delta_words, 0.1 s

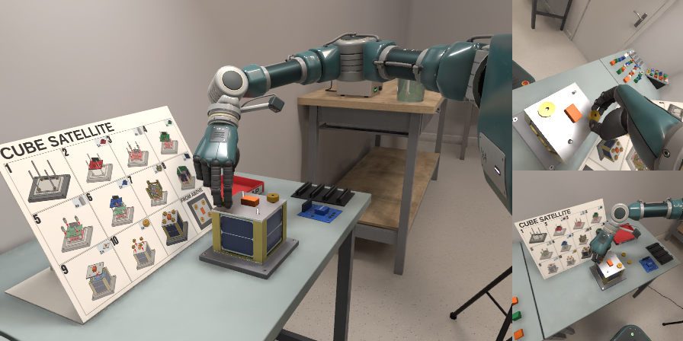R -61 296 738, -2 100 0, -13 0 -99, 16, tips 15 33 124, 24 66 125, 6 63 125, -10 43 56, -22 42 51. Base. Camera 420, 0 31 95, 100 1 0

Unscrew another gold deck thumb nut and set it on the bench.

R down 1 ccw 29 tipright 1 close 15t500510497i498490497m500494498r500500500l500500500 B500500500
